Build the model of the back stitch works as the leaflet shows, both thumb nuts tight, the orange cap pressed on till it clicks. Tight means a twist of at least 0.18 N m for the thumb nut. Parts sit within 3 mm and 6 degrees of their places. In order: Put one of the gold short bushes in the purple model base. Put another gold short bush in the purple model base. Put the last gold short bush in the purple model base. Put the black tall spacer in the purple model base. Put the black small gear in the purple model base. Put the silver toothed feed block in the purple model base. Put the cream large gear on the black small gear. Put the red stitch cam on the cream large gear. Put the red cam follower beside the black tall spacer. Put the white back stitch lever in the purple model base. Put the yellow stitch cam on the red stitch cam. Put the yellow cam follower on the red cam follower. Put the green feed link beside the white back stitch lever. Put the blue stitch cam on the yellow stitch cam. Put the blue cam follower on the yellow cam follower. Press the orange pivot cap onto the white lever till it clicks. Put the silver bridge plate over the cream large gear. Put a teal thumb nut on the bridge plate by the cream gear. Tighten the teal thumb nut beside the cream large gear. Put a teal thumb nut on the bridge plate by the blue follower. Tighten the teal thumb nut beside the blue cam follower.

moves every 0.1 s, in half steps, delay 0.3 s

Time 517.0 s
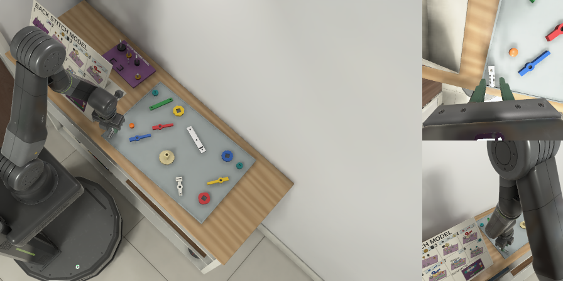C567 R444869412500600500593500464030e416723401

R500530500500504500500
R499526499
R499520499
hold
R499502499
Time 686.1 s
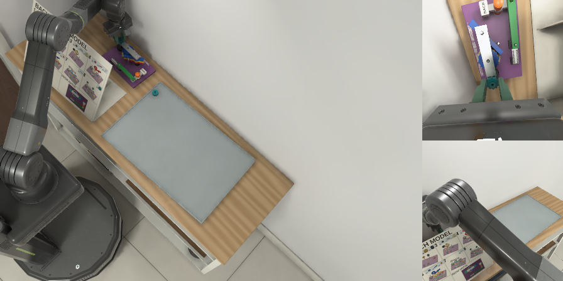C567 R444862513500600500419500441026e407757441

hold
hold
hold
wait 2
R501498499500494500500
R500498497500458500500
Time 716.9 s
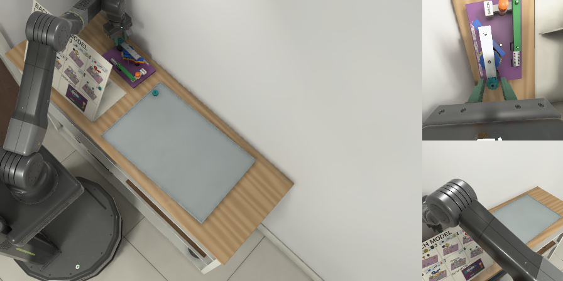C567 R444862512500600500427500432037e407757441

hold
hold
hold
R499498496500502500500
R499498496500514500500
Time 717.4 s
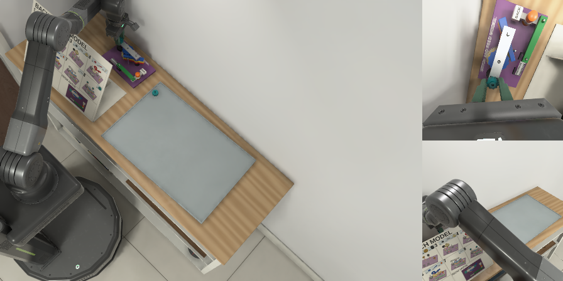C567 R444862512500600500461500408026e407757441

R499498496500524500500
R500498497500520500500
hold
hold
hold
hold
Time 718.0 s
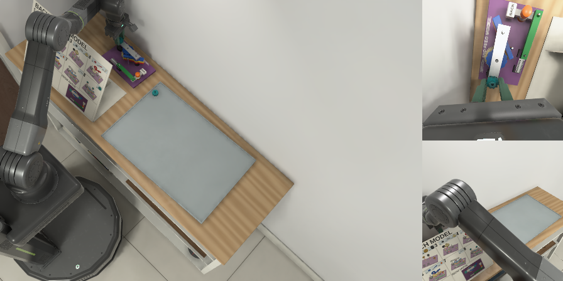C567 R444862512500600500452500412026e407757441

hold
hold
hold
R502498496500504500511
hold
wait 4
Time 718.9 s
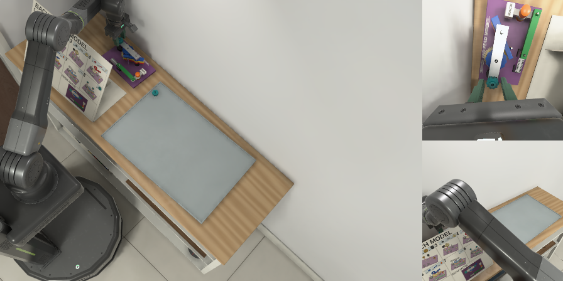C567 R444863512500600500450500413037e407757441

hold
R500486497
R500470497500496500500
R503454492500476500500
R508448485500456500500
R518456473501442501500
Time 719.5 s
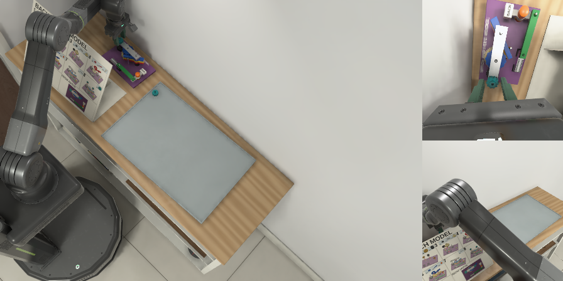C567 R444861512500600500450500414037e407757441

R529470460500434500504
R536488453500430500500
R535502452500430500500
R535510452500430500500
R535514452500430500500
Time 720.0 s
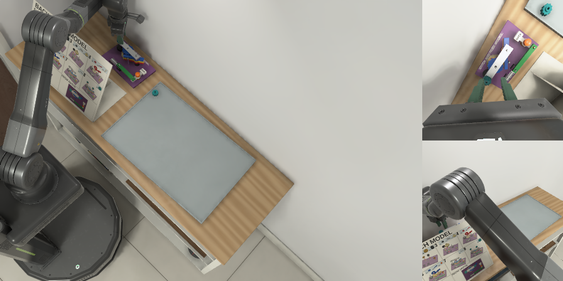C567 R449851506500600500496500400037e408749435

R536514454500430500500
R535514452500430500500
R535516452500430500500
R535516452500428500500
R535516452500428500500
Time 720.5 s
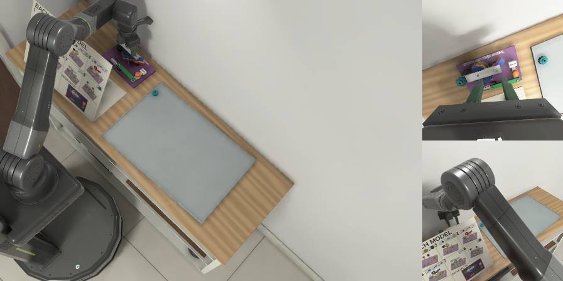C567 R458854494500600500558500419041e413745430

R533516453500430500500
R533516453500430497500
R533514453500430497500
R533514453500430500500
R535516455500430500500
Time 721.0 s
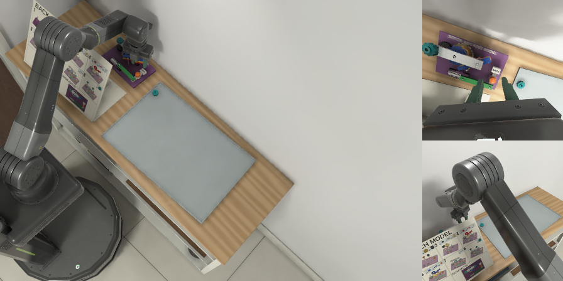C567 R468859481499600500596501472041e420744426

R536518453500430500500
R533518453500430500500
R532520455500430500500
R530522456499432499500
R527528464500440497500
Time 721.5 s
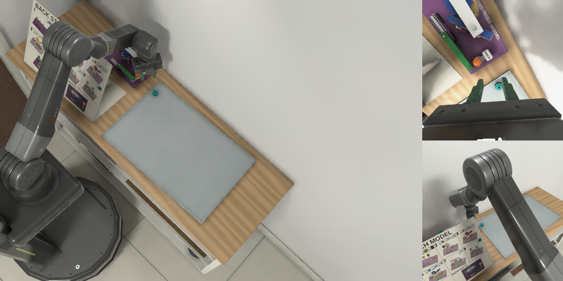C567 R477864469500600500593500538041e426743421

R520530474500452500500
R509522486500472500500
R502512493
R497506497
hold
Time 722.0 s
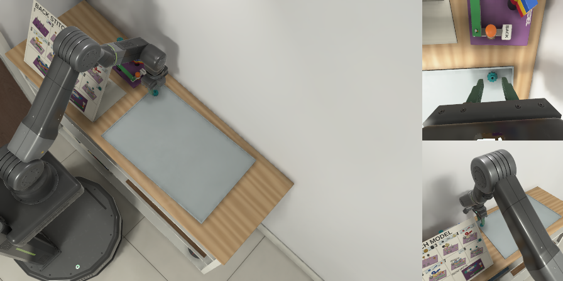C567 R484871460500600500560500580041e433746419

hold
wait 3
R497498500
hold
hold
hold
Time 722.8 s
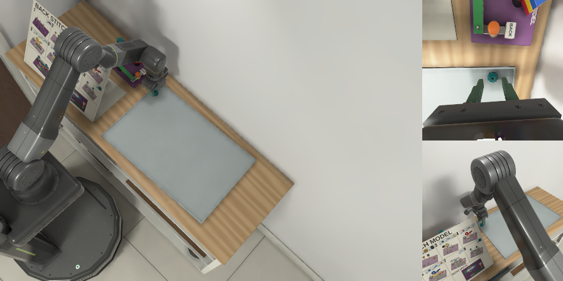C567 R484873459500600500559500581041e433747420

R499512499500498500500
R497524500500496500500
R497530500500496500500
R499526499
R499516499
hold
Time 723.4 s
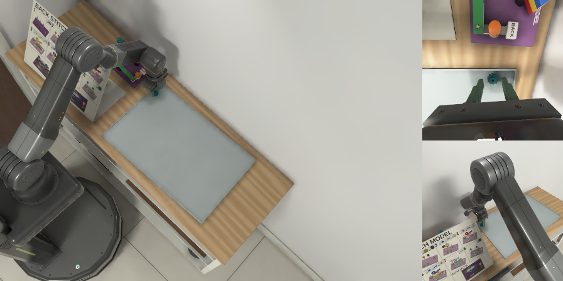C567 R484875460500600500558500582041e434749421

hold
R499496499500500500460
hold
hold
hold
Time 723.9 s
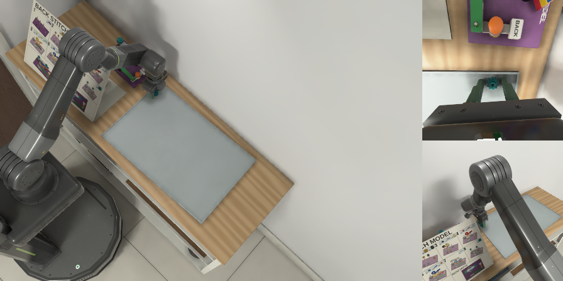C567 R484879460500600500557500582041e435751422

hold
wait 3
R499484499
R496468504
R486450523
R474442548
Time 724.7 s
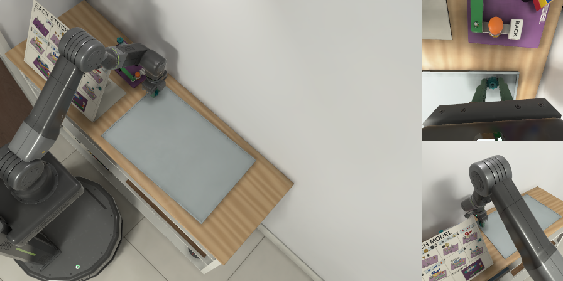C567 R484879460500600500557500582026e435751422

R460442569
R448450580
R442454582
R442456582
R446462577
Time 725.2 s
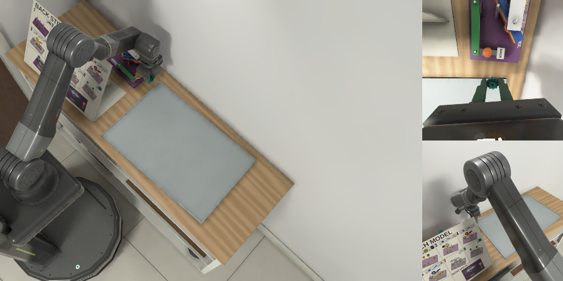C567 R477865472500600500557500582026e428746423

R452472569
R467494544
R482512522
R495512507
hold
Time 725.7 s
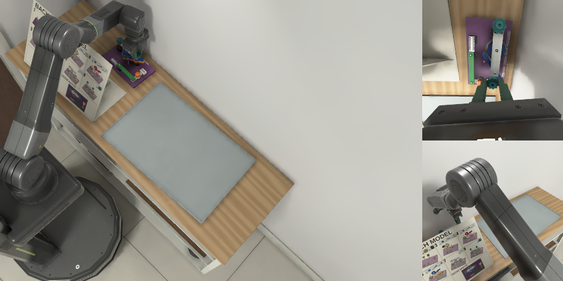C567 R463856493500600499557500582026e417747429

hold
R499498496
hold
hold
hold
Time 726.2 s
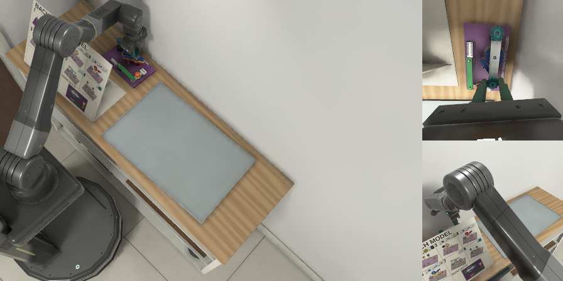C567 R462858494500600500557500582026e416749431

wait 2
R501500499
R501506499
R501514499
R501518499
R500512497
R500502497
hold
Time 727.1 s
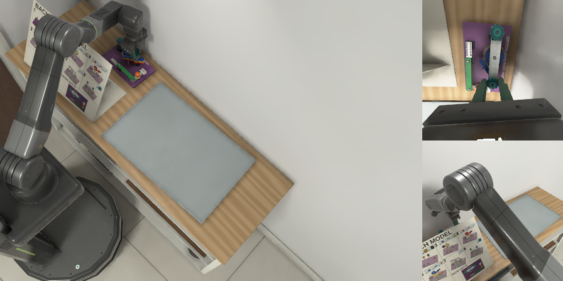C567 R462860495500600500557500582026e417750432

hold
R500500497501542499500
R500500497501586499500
R500500497500602500500
R500500497500604500500
R500500497500604500500
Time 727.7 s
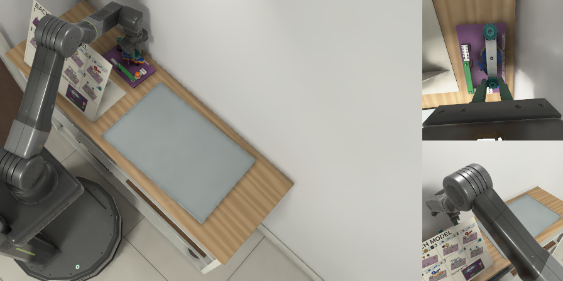C567 R462861495500600500573500568026e417750433

R500500497500604500500
R500500497501604499500
R500500497500604500500
R500500497500604500500
R500500497500604500500
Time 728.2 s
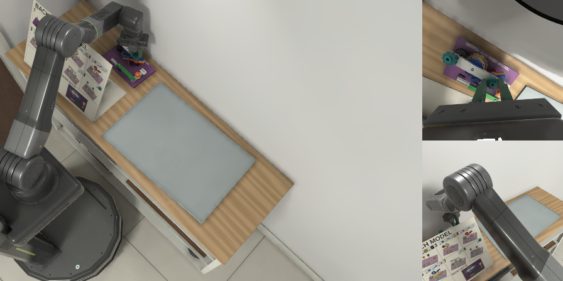C567 R462861495500600500597500477026e417751433

R499500499500602500500
R499500499500602500500
R499500499500604500500
R499500499500604500500
R499500499500604500500
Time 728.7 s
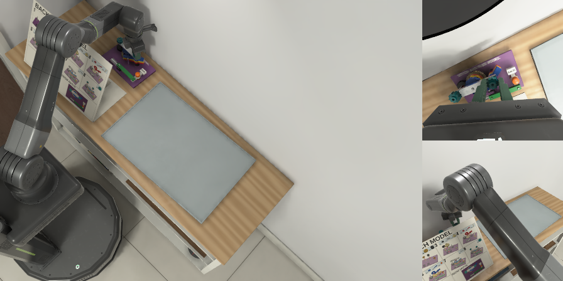C567 R463861495500600500536500407026e417751433

R499500499500604500500
R499500499500604500500
R499500499500596500500
R499500499500560500500
hold
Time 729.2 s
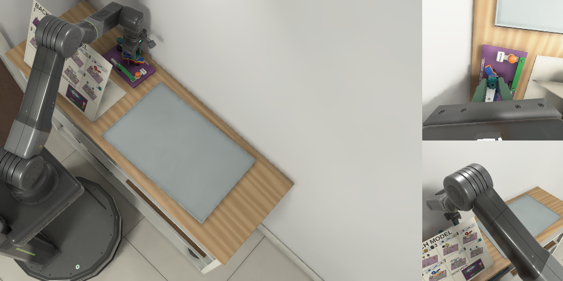C567 R463861494500600500443500418026e417751433

hold
R499500499500500500500
hold
R499500499500500500511
hold
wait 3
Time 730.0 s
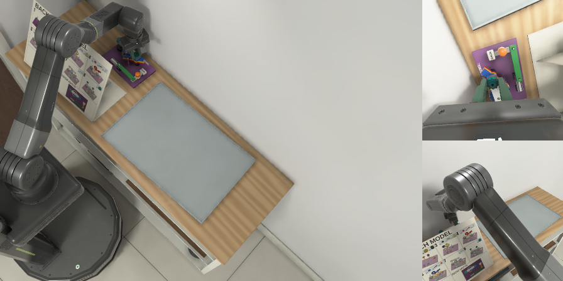C567 R462861494500600500417500444026e417750432

hold
R500498497500492500500
R500498497500458500500
R499498499500420500500
R499498499500404500500
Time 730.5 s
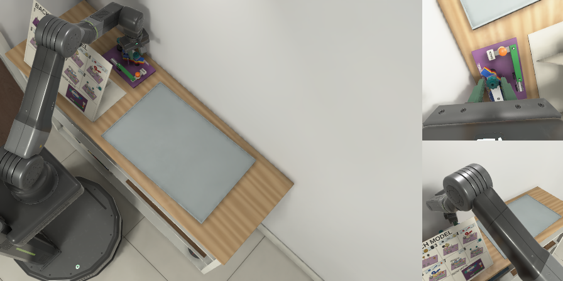C567 R462862495500600500417500444037e417750433

R500498497500400500500
R500498497500400500500
R500498497500400500500
R500498497500400500500
R500498497500400500500
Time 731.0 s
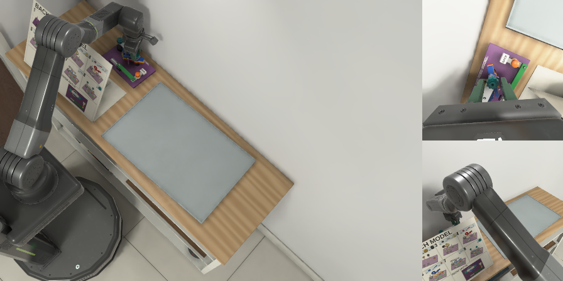C567 R462862495500600500480500402037e417751433

R500498497500400500500
R499498499500400500500
R499498499500400500500
R500498497500400500500
R500498497500400500500
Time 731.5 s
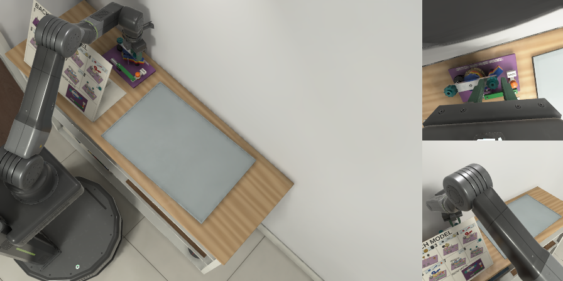C567 R462862494500600500568500427037e417750433

R500496497500402500500
R499498499500402500500
R500498497500400500500
R500498497500400500500
R500498497500400500500
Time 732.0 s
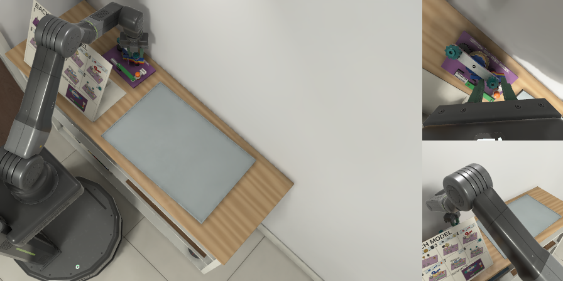C567 R462861494500600500599500511037e417750432

R497498497500400500500
R497498497500406500500
R500498497500442500500
R500498497500480500500
hold
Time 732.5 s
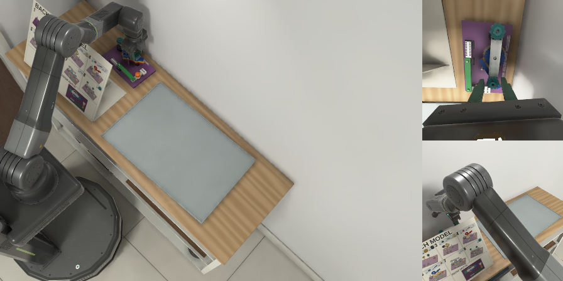C567 R462861494500600500550500587037e417750432

R500498497501500501463
hold
hold
hold
hold
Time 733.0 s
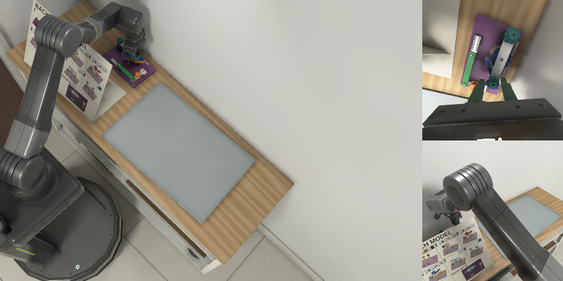C567 R462861494500600500534500594037e417750432

hold
R499498496500508500500
R499498496500542500500
R499498496500580500500
R499498496500598500500
R499498496500600500500
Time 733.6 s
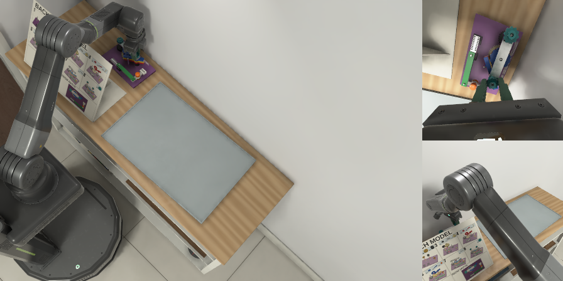C567 R462861494500600500536500593026e417750432

R499498496499600501500
R499498496499602501500
R499498496500602500500
R499498496499600501500
R499498496499600501500
